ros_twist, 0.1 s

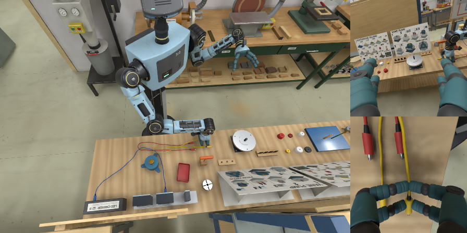R 436 -17 14, -1 0 -100, -79 61 1, 0, tips 19 -4 108, 19 6 108, -19 11 108, -19 -11 108. L 362 401 360, 75 -59 -31, -66 -72 -22, 112, tips 19 66 131, 19 -66 131, -19 -66 131, -19 66 131. Base. Camera 589 -459 1051, -35 37 -86, 71 70 1

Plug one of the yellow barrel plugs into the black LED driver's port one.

right_twist: {linear: {x: -0.147, y: -0.182, z: 0.060}, angular: {x: 0.43, y: -0.03, z: -0.47}}
right_gripper: {position: 0.001}
right_thumb: {thumb_x: 0.000, thumb_y: 0.000, thumb_z: 0.000}
right_index: {index_x: 0.000, index_y: 0.000, index_z: 0.000}
right_middle: {middle_x: 0.000, middle_y: 0.000, middle_z: 0.000}
right_ring: {ring_x: 0.000, ring_y: 0.000, ring_z: 0.000}
left_twist: {linear: {x: 0.000, y: 0.000, z: 0.000}, angular: {x: 0.00, y: 0.00, z: 0.00}}
left_gripper: {position: 0.112}
left_thumb: {thumb_x: 0.000, thumb_y: 0.000, thumb_z: 0.000}
left_index: {index_x: 0.000, index_y: 0.000, index_z: 0.000}
left_middle: {middle_x: 0.000, middle_y: 0.000, middle_z: 0.000}
left_ring: {ring_x: 0.000, ring_y: 0.000, ring_z: 0.000}
cmd_vel: {linear: {x: 0.000, y: 0.000}, angular: {z: 0.00}}
